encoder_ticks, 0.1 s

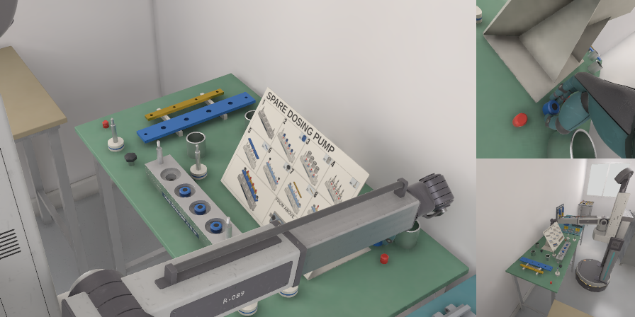R joints -5 81 303 36 -91 -106, 771 174 24, 1 0 -100, -32 95 0, 29, tips 15 24 122, 24 69 123, 6 67 123, -8 31 78, -18 32 71. Torso joints 695. Base. Camera -100 -688 1220, 38 68 -63, 87 -49 -1
1987,2972,303,2459,1017,841,29,15,24,122,24,69,123,6,67,123,-8,31,78,-18,32,71,695,0,0,2048

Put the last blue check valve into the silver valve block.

1986,2970,303,2458,1020,841,11,15,29,122,24,64,123,6,65,123,-9,31,78,-18,32,70,695,0,0,2048
